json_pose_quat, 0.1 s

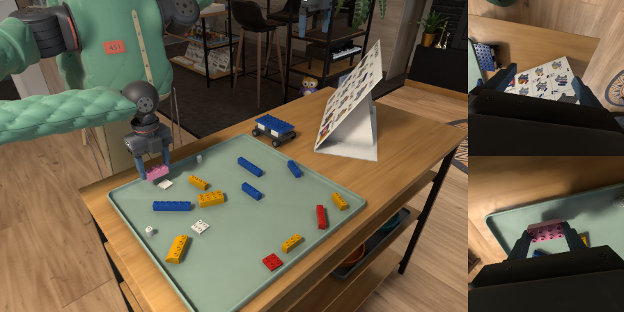R 554 -112 59, 0 0 -100, -9 100 0, 63. L 438 601 300, 0 0 -100, 0 100 0, 110. Base. Camera 1260 -322 558, -69 46 -55, 57 82 -3
{"right": {"position": [0.554, -0.112, 0.059], "rotation": [0.001, 0.046, -0.999, 0.001], "gripper": 0.063}, "left": {"position": [0.438, 0.601, 0.300], "rotation": [0.001, 0.000, -1.000, 0.001], "gripper": 0.110}, "base": [0.000, 0.000, 0.000]}

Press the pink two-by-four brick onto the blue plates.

{"right": {"position": [0.556, -0.067, 0.063], "rotation": [0.000, -0.032, -0.999, -0.002], "gripper": 0.053}}
